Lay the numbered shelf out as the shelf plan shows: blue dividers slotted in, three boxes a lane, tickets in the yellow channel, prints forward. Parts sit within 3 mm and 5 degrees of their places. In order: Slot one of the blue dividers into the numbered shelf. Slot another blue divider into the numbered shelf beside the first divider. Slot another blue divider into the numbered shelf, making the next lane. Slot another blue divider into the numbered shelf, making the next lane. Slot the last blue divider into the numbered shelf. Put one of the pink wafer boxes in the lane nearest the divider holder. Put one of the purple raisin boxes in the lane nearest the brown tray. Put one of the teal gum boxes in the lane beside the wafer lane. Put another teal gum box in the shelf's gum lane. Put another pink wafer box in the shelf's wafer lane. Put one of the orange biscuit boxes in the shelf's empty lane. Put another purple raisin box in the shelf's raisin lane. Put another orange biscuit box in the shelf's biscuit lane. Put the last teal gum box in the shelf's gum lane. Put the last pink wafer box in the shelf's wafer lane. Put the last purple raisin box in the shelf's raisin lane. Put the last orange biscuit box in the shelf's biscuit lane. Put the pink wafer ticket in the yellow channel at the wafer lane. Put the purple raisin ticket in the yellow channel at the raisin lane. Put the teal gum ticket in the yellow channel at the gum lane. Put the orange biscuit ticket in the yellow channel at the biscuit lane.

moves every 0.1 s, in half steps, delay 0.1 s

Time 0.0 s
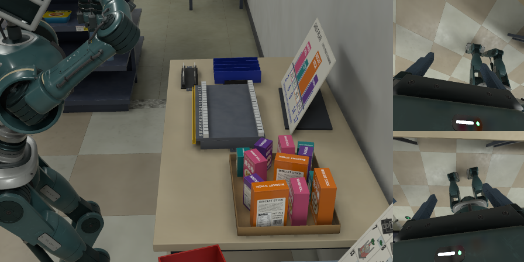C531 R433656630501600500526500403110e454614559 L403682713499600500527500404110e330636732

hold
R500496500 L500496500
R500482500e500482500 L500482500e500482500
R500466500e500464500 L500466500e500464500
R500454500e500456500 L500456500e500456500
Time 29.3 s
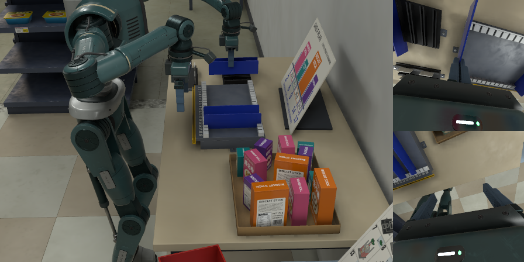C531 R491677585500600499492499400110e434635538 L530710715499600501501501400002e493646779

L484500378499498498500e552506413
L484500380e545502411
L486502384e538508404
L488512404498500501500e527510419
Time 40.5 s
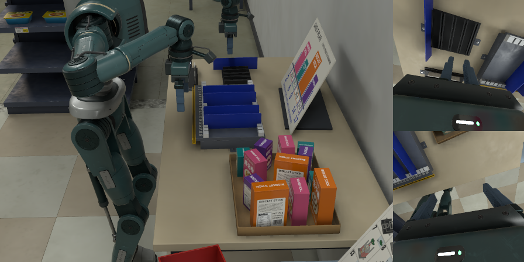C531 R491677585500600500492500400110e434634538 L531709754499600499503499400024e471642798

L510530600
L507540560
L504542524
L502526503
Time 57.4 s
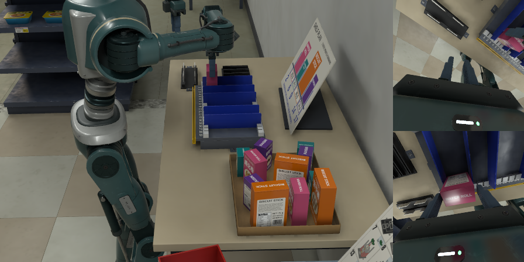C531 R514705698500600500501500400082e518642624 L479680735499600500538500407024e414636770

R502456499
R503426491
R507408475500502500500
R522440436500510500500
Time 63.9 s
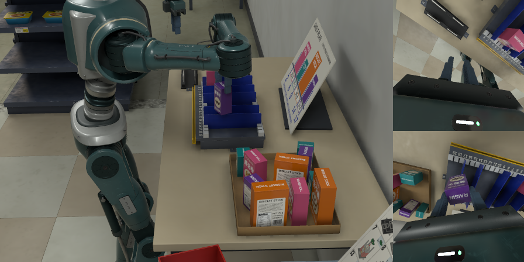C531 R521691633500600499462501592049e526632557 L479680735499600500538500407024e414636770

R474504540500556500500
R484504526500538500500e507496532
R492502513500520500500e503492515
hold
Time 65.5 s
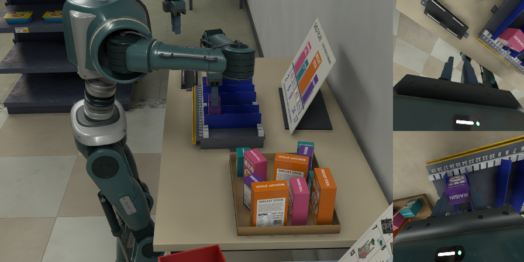C531 R515707641501600500498500600049e529639568 L479680735499600500537500407024e414636770

hold
R500502500
hold
hold
R500500500500500500513
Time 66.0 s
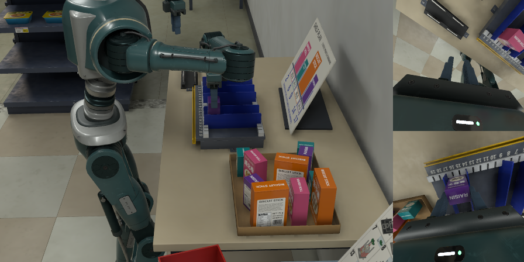C531 R515708641501600500498500600049e529641568 L479680735499600500538500407024e414636770

hold
hold
hold
R499496498
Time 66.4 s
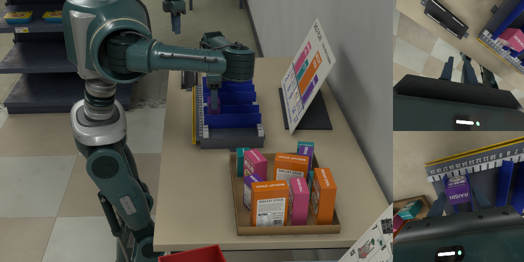C531 R515708641501600500498500600062e529641568 L479680735499600500538500407024e414636770

R499482498
R502462499
R503434498500498500500
R505418489500492500500
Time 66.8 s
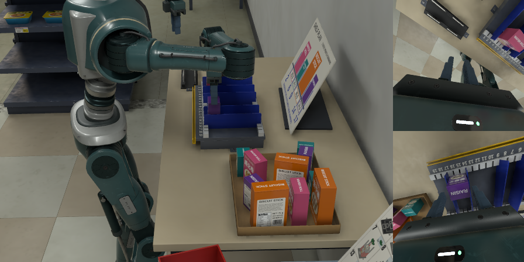C531 R515702641501600500498500600062e529638568 L479680735499600500538500407024e414636770

R514442457500466500500
R526478421500440500500e473486412
R537508405500428500500e463500400
R539524401498424501500
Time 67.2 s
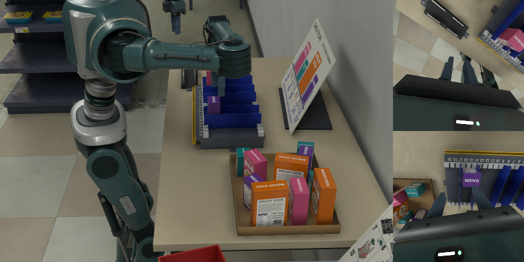C531 R519692629501600501467500594062e526632557 L479680735499600500537500407024e414636770

R536532400498422501500
R536532400500420500500
R534532401500422500500
R535530403499424498500
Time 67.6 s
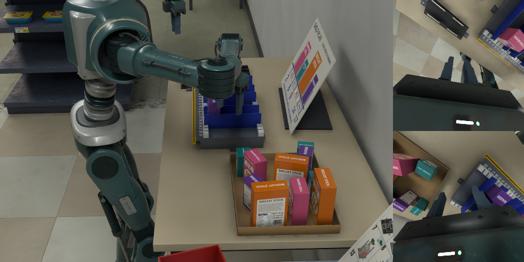C531 R527699606500600500420500560062e514636535 L479680735499600500538500407024e414637770

R535530406499424498500e442504443
R532528412498430501500e448500453
R525520434498446501500
R517514457499466498500
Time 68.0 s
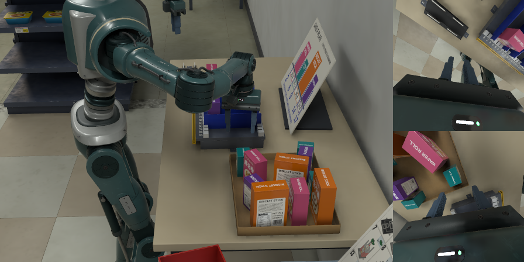C531 R534705586499600499401499511062e501637522 L479680734499600500538500407024e414636770

R510506479499482498500
hold
hold
hold
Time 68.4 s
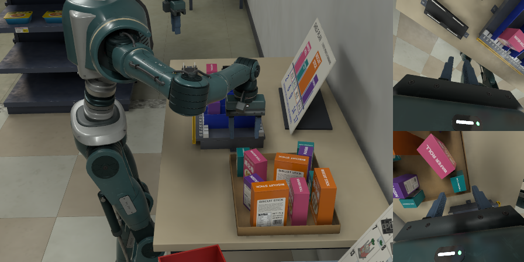C531 R536706582500600499400500499062e498638520 L479680735499600500538500407024e414636770

hold
hold
R500522500502498499494
R500544500
R499558498
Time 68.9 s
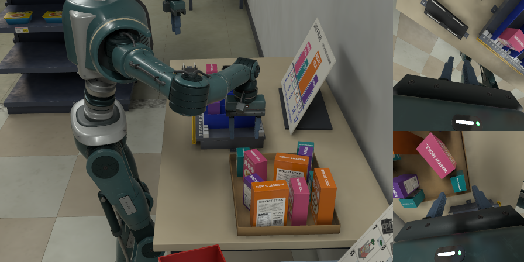C531 R536708583500600499400500498062e498638520 L479680735499600500538500407024e414636770

R500564500
R500556500
R498540501
R500522500
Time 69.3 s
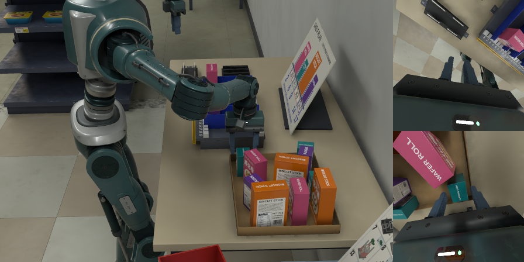C531 R536721582500600499400500498056e500642521 L479680735499600500537500407024e414636770

R500506500
hold
hold
R500500500500500500479
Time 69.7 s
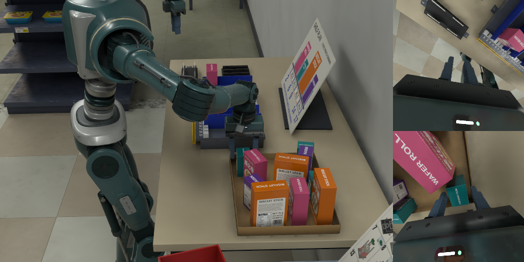C531 R535724582500600499400500498056e500643522 L479680735499600500537500407024e414636770

hold
hold
hold
R500496500
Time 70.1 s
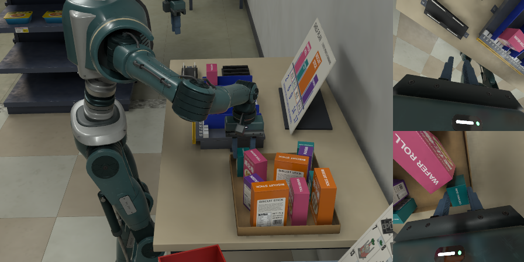C531 R535724582500600499400500498039e500643522 L479680735499600500538500407024e414636770

R500480500
R500456500
R500426500
R500400500e487470487
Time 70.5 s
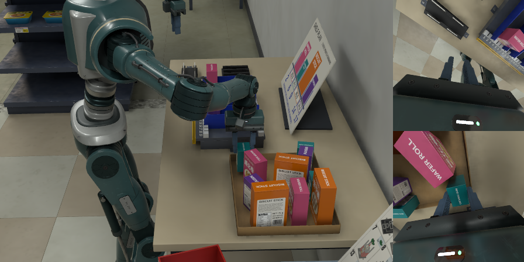C531 R535717582500600499400500498039e499642521 L479680735499600500538500407024e414636770

R500386500e490468490
R498384508e497472499
R491406540e523476516
R484434576e552478540
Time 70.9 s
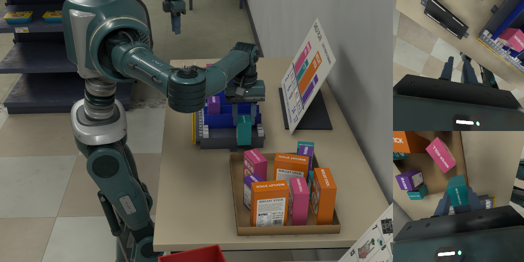C531 R535693584501600500400501499039e497635519 L479680734499600500537500407024e414636770

R479466604e572480562
R477488615e578484578
R475498619e576482593
R475498619
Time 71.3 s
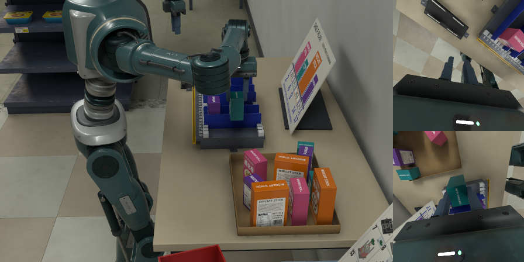C531 R530686607500600499400500498039e511631532 L479680735499600500538500407024e414636770

R475496619
R475498619501500502500
R475498619
R477498618
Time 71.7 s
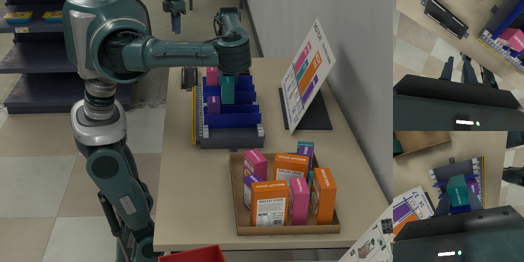C531 R525686634500600499400500498039e525628556 L479680735499600500538500407024e414636770

R475498619e519490620
R475496619e508490618
R475496619e498494618
R478502617
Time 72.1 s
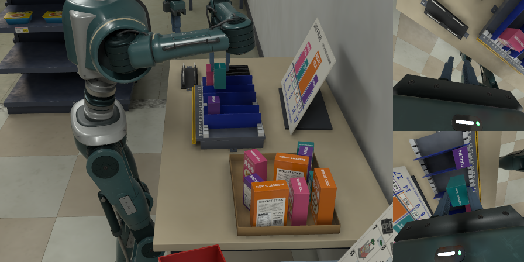C531 R519685660500600499400500498039e529627583 L479680735499600500537500407024e414636770

R482524602
R485546581503500501500
R492554544
R499548513
